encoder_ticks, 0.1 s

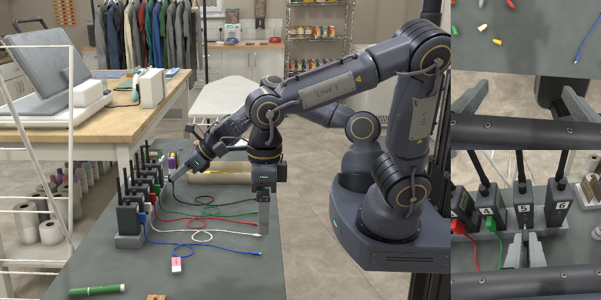R joints 17 66 56 91 -124 60 82, 666 -59 897, 77 1 -64, 2 -100 1, 9. L joints 10 6 -7 98 -20 72 -11, 387 377 1006, 0 0 -100, 0 -100 0, 110. Torso joints 463. Base. Camera 391 1159 1426, 9 -94 -34, -100 -8 -2
2240,2797,2688,3083,637,2729,2978,9,2157,2114,1973,3162,1825,2862,1927,110,463,0,0,2048

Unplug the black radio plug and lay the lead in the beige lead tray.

2251,2732,2726,3130,691,2742,2960,0,2157,2116,1973,3162,1825,2861,1927,110,464,0,0,2048
